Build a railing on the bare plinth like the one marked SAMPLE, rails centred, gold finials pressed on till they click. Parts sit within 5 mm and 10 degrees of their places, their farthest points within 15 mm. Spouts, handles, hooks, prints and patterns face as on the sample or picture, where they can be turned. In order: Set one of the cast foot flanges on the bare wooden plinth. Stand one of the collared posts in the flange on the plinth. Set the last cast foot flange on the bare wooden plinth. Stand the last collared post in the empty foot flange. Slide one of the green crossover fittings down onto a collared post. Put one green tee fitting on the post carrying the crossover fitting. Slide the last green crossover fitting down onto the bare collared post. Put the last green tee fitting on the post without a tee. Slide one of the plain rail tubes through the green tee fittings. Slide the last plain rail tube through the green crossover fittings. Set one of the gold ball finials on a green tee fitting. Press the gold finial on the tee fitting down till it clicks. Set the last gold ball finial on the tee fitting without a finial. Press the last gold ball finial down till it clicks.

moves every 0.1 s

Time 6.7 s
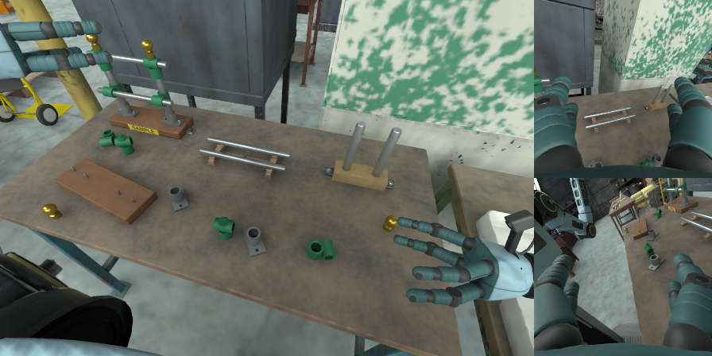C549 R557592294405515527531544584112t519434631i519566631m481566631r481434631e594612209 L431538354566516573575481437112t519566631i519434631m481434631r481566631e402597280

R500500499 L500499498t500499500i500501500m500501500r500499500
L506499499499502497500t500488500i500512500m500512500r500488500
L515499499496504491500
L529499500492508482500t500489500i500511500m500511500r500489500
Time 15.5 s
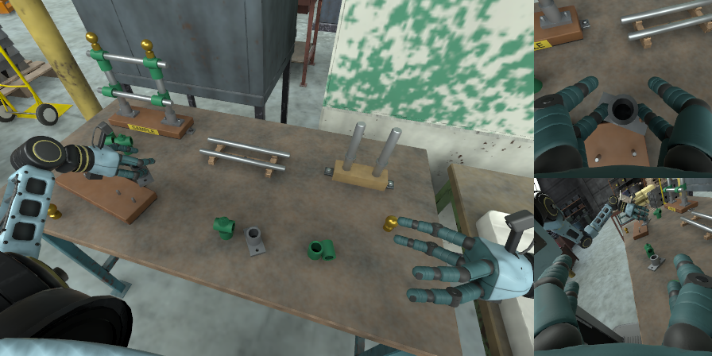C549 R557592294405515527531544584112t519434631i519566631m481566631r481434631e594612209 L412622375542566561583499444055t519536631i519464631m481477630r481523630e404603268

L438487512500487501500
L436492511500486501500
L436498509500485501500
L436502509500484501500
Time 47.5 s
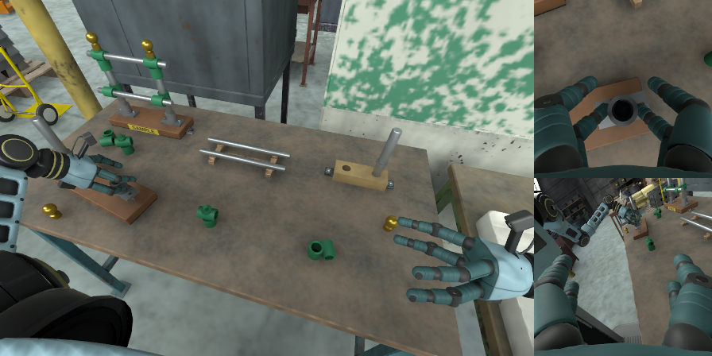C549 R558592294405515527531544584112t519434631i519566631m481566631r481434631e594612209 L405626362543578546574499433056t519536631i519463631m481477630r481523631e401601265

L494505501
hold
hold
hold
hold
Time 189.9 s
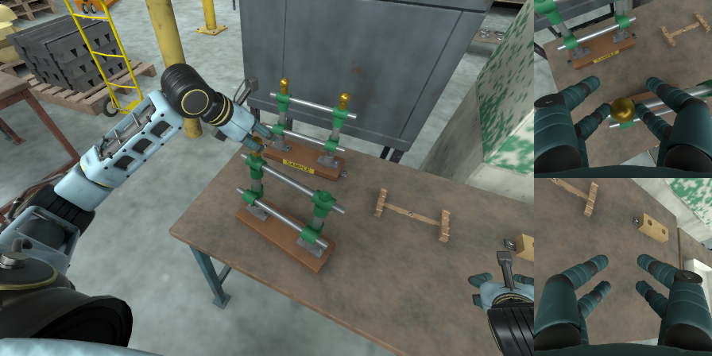C549 R623633295561563548579445472032t519476631i519524631m481524631r481476631e590611192 L498596369551575541561502421051t518534631i519466632m481479630r481521631e414589306

L499506499
L499506499
L500506499501500501500
L500506499
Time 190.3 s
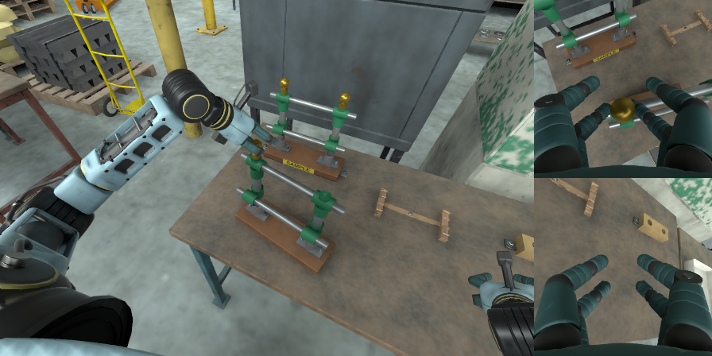C549 R623633295561563548579445472032t519476631i519524631m481524631r481476631e590611192 L498598369551575542561502421051t518534631i519466632m481479630r481521631e414589305

L500505499
L500506498
L499505498
L499505499
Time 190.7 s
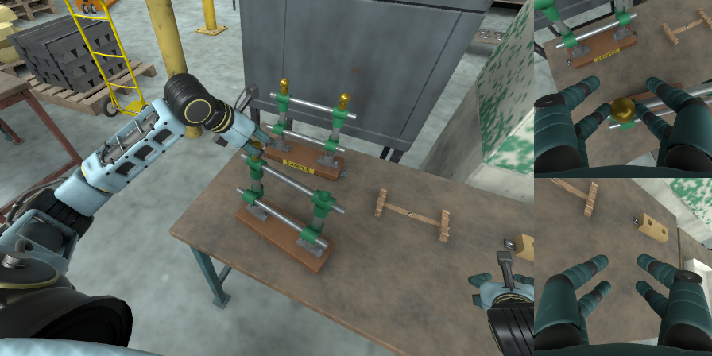C548 R623633295561563548579445472032t519476631i519524631m481524631r481476631e590611193 L498599369551575542561503421051t518534631i519466632m481479630r481521630e414590305

L500499500
hold
hold
hold
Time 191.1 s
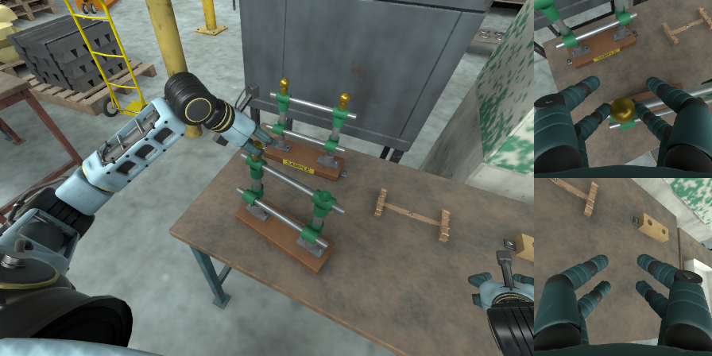C549 R623633295561563548579445472032t519476631i519524631m481524631r481476631e590611193 L498599369550576542561503421051t518534631i519466632m481479630r481521630e414590305

L499500498
hold
hold
hold
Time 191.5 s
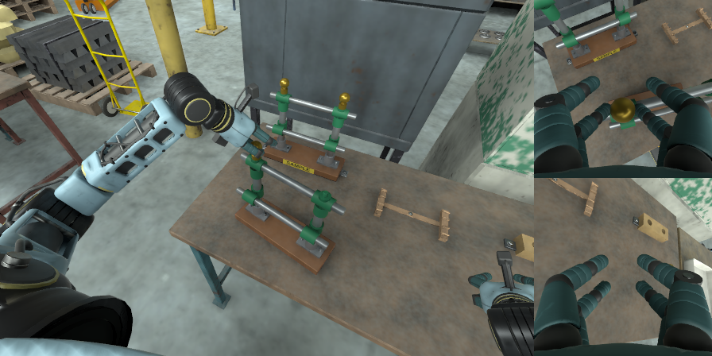C548 R623633295561563548579445472032t519476631i519524631m481524631r481476631e590611193 L498599369550575542561503421051t518534631i519466632m481479630r481521630e414590305

Lt500484500i500513500m500489500r500512500
Lt500482501i500512501m500488500r500511500
Lt500482500i500512500r500511499
Lt500483498i500512499m500491500r500508500
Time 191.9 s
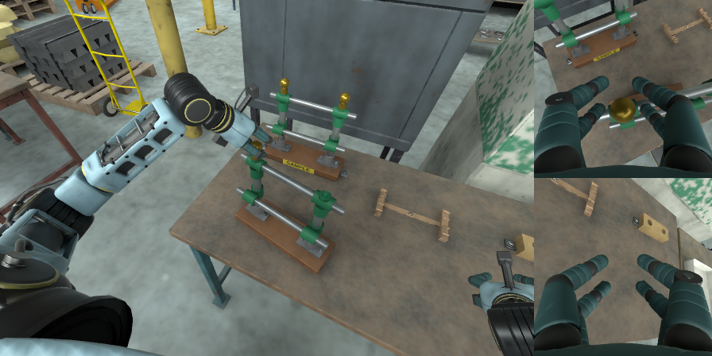C549 R623633295561563548579445472032t519476631i519524631m481524631r481476631e590611193 L498599369550576542561503421022t518516632i519477632m481469630r481531630e414590305

Li500513498m500499500r500502500
Li500512498m500502501r500499501
Li500512498r500497501
L500500499i500509498
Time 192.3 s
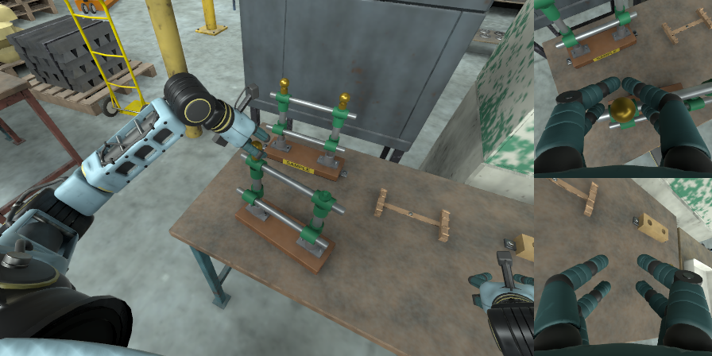C549 R623633295561563548579445472032t519476631i519524631m481524631r481476631e590611193 L498599369550575542561503421001t518506630i519489630m481469631r481532631e414590305

hold
Lm500501500
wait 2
L495498495t500498501i500502501m500505500r500495500
L490498492
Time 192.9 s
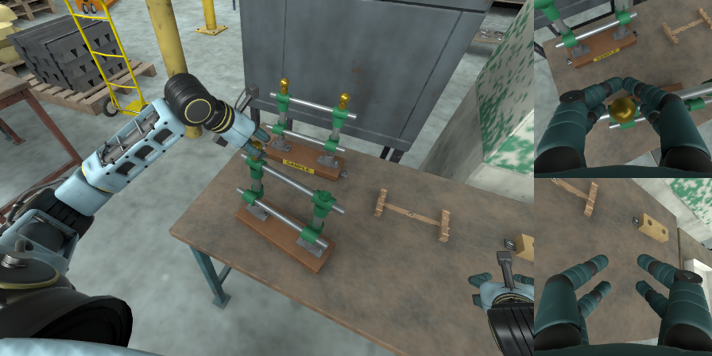C549 R623633295561563548579445472032t519476631i519524631m481524631r481476631e590611193 L498599369550575542561503421000t518507630i519493630m481470631r481530631e414590305

L487497489m500505500r500495500
L487498489i500504500m500505500r500495500
L491499492m500506500r500495500
Lr500495500
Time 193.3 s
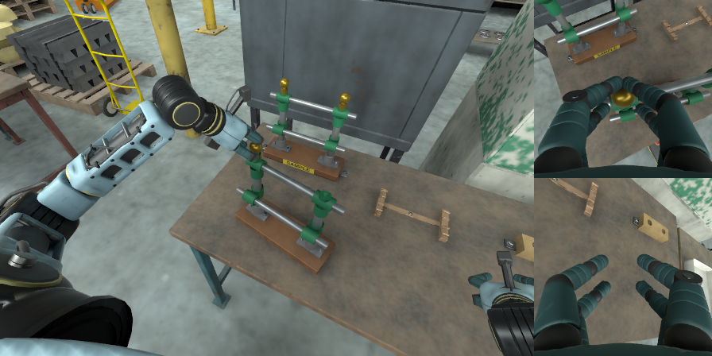C549 R623633295561563548579445472032t519476631i519524631m481524631r481476631e590611193 L494599366550575542561503421000t518506631i519493632m481477631r481523631e409588302

L499500498i500503499m500505500r500495500
L500501499m500505500r500495500
Lm500505500r500495500
Lm500505500r500495500
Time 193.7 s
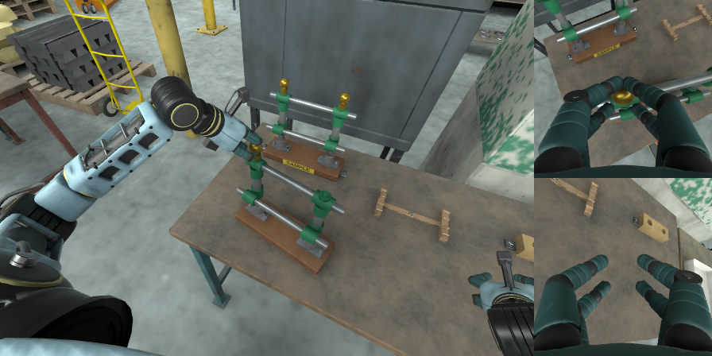C549 R623633295561563548579445472032t519476631i519524631m481524631r481476631e590611193 L493599366550575542561503421000t518506631i519493632m481482631r481518631e409588301

L500501498m500505500r500495500
Lm500505500r500495500
Lm500505500r500495500
L500500499m500505500r500495500
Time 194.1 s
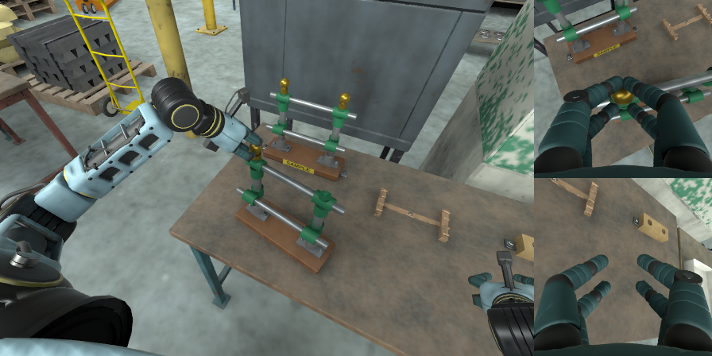C549 R623633295561563548579445472032t519476631i519524631m481524631r481476631e590611193 L493600366550575542561503421000t518506631i519493632m481488631r481512631e409589301

Lm500505500r500495500
Lm500505500r500495500
Lm500506500r500495500
Lt500494497i500511495m500509496r500492496
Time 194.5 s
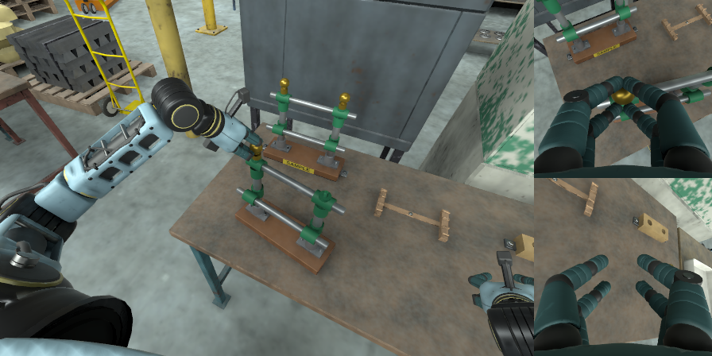C549 R623633295561563548579445472032t519476631i519524631m481524631r481476631e590611193 L493600366550575542561503421000t518506631i519493632m481492632r481508632e409589301

Lt500482490i500527483m500525484r500475485
L499502499500500499500t500477486i500534476m500532477r500469478
L499503499i500533477m500530479r500471480
L499505499
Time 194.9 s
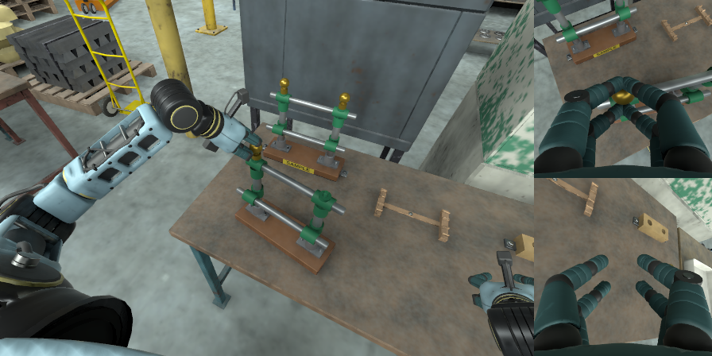C549 R623633295561563548579445472032t519476631i519524631m481524631r481476631e590611193 L493600366551575542561503421000t519505630i519495631m481495630r481505630e408589301

L499507499t500476485i500536473m500532476r500468477
L500509500t500473482i500539468m500535472r500465472
L500512500t500471480i500541464m500537468r500463468
L500514501
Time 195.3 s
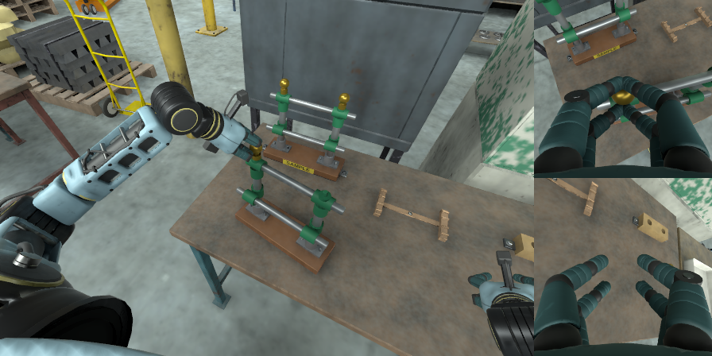C548 R623633295561563548579445472032t519476631i519524631m481524631r481476631e590611194 L493600366552574543561503421000t519504630i519495631m481495630r481505630e408589301

L500516500
L500518501r500463469
L500519502
L500522503497500502500
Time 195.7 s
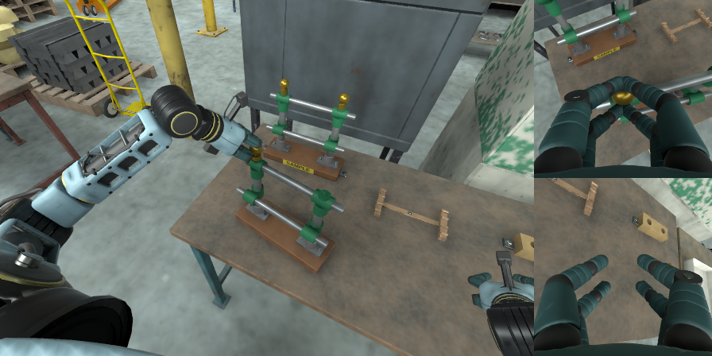C548 R623633296561563549579445472032t519476631i519524631m481524631r481476631e590611195 L493601367552573544561504421000t519504630i519495631m481495630r481505630e408590301

L500502504499500500500
hold
hold
hold
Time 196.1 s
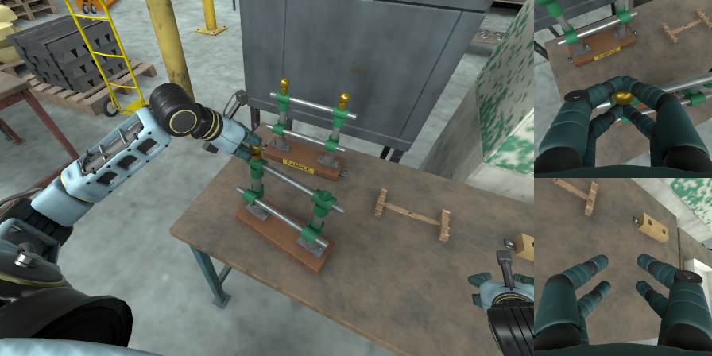C549 R623633295561563548579445472032t519476631i519524631m481524631r481476631e590611193 L493600366553573544561503421000t519504630i519495631m481496630r481505630e408589299

hold
hold
hold
hold
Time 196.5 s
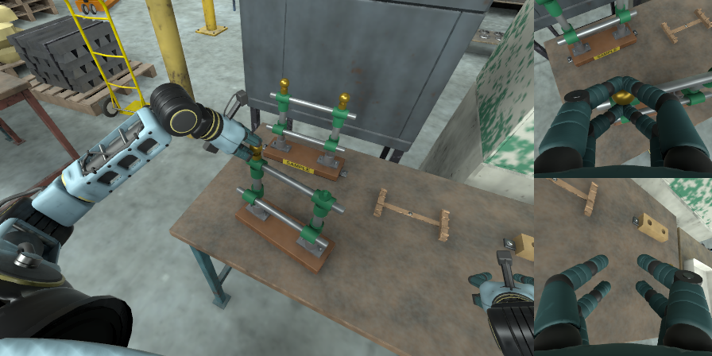C548 R623633295561563548579445472032t519476631i519524631m481524631r481476631e590611193 L493600366552573544561503421000t519504630i519495631m481495630r481505630e408589300

R504499499501501501500t500490500i500510500m500510500r500490500 L496497497t499475483i500538469m500534473r500466473
R508497497501502502500 L491493493500500500500t499493494i500517488m500514490r500486490
R511495496502503502500 L483492489501501500500t500519500i500486499m500484500r500515500
R511494495502503502500 L475494485501502499500t500527501i500471500m500471501r500529501
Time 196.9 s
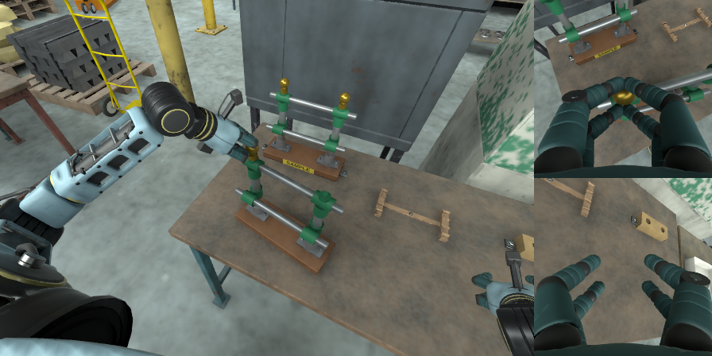C549 R625632294561563548579446470049t519467631i519532631m481532631r481468631e590610192 L491599364552573543561503421000t519507629i519495630m481494629r481506629e405588298

L464500483501503499500t500527502m500472502
L456507482501504499500
R501499498 L458511486501504499500
L466512489501503499500
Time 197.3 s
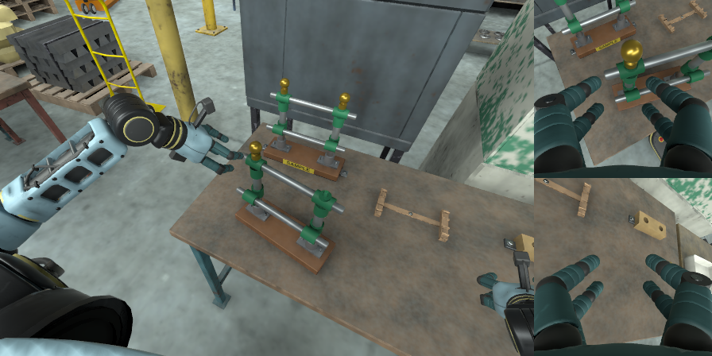C548 R627631294561563548579448468051t519466631i519533631m481534631r481467631e591610192 L477601359556571542558503418050t519534631i519467631m481467631r481533631e396585286

L479508494
hold
R500500499
hold
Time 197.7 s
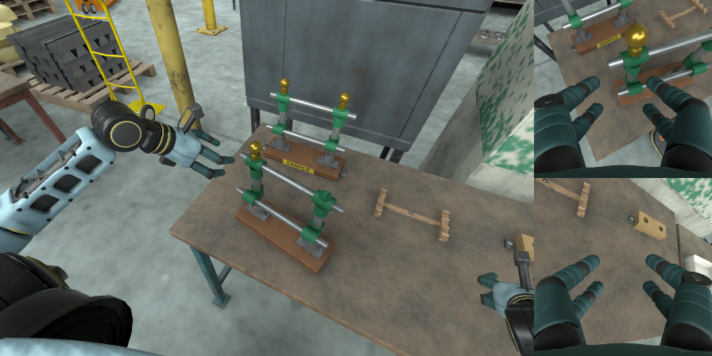C549 R627631294561563548579448468051t519466631i519533631m481534631r481467631e591610192 L473602358556571542557503418051t519534631i519466631m481467631r481534631e395588280

hold
hold
hold
R499500499 L500500499
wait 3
R500500499
R500504499e501503500 L500504499e501505500
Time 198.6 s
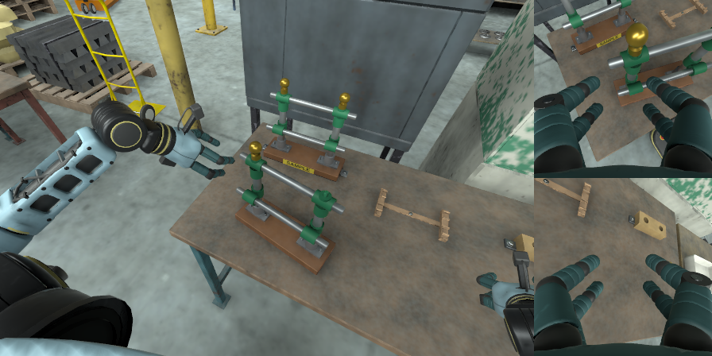C548 R627631294561563548579448468051t519466631i519533631m481534631r481467631e591610192 L473603358556571542557503418051t519534631i519466631m481467631r481534631e395588280

R500511499e501510500 L500511499e501512500
R500520499e501519500 L500520499e501520500
R500528499e499525500 L500527499e500526499
R500532499e498528500 L500532499e500529498
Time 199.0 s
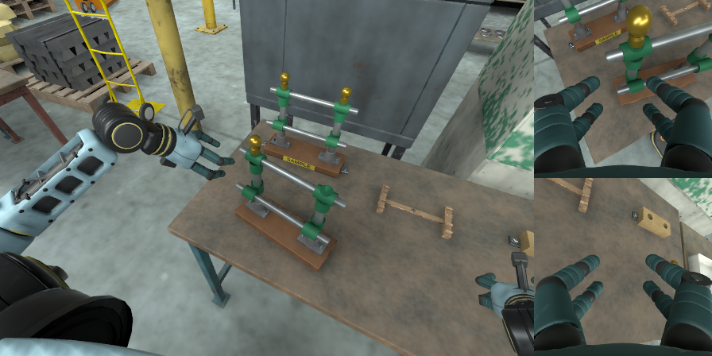C548 R627633294561563548579448468051t519466631i519533631m481534631r481467631e591609192 L473604358556571542557503418051t519534631i519466631m481467631r481534631e395587280

R500531499e498528500 L500531499e500528499
R500528499e499527500 L500528498e500527500
R500526499e500527500 L500526498e500526500
R500526499e500527500 L500526498e500527500
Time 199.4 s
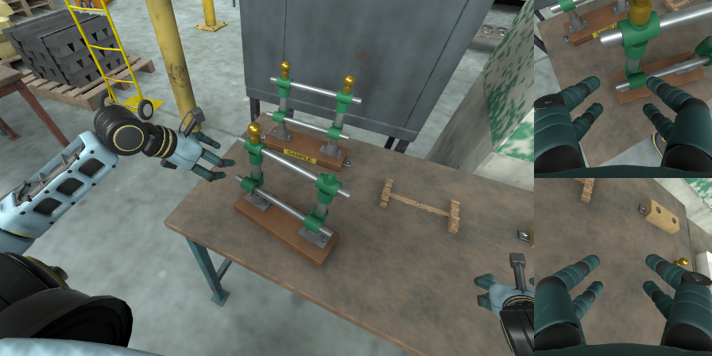C548 R627633294561563548579448468051t519466631i519533631m481534631r481467631e590609192 L473605358556571542557503418051t519534631i519466631m481467631r481534631e395588280

R500526499e501527500 L500526499e500527501
R500526499e501527500 L500525499e500527501
R500524499e501527501 L500523499e500526502
R500519499e502526501 L500519499e499524503
